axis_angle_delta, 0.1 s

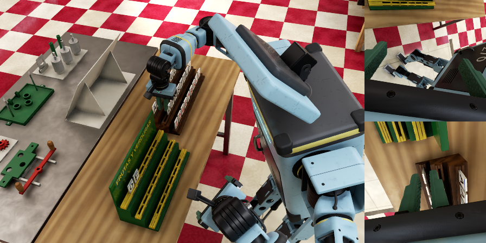R 407 -357 217, 1 0 -100, 89 -46 0, 15. L 320 211 414, 3 -70 -71, -74 -49 46, 110. Base. Camera 448 701 1253, -7 -68 -73, -99 16 -4

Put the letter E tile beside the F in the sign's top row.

right position: -1.2 -6.7 -0.2; rotation: -0.39 0.92 -0.07 0.4; gripper: 2.0
left position: 0.0 0.0 0.0; rotation: 0.60 0.79 0.10 0.1
base: 0.0 0.0 0.0
